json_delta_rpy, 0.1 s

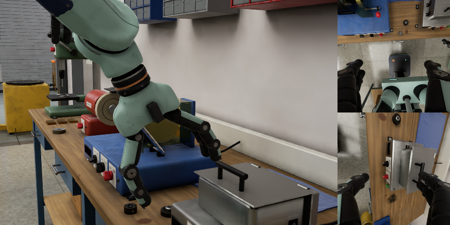R 629 -254 209, 46 0 -89, 89 -1 46, 128, tips 0 -76 176, 15 74 178, -15 74 178. L 520 108 455, 0 0 -100, 0 -100 0, 152, tips 0 92 177, 15 -91 178, -15 -91 178. Camera 326 -810 433, 45 88 -18, 89 -45 1

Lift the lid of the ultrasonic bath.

{"right": {"position": {"x": 7.0, "y": -1.1, "z": -11.8}, "rotation": {"roll": 0.1, "pitch": -0.9, "yaw": 0.2}}}
